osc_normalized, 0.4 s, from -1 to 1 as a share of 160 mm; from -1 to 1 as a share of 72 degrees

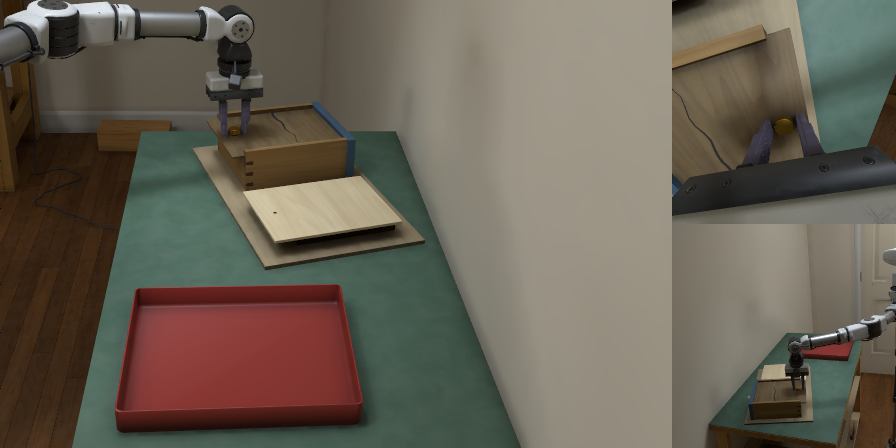R 906 108 106, -1 1 -100, -92 39 1, 33. Base. Camera -182 -1336 865, 61 63 -48, 73 -68 4

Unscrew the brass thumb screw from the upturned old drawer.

[0.000, 0.000, 0.000, -0.004, 0.006, -0.712, 0.39, 0.000, 0.000, 0.000]
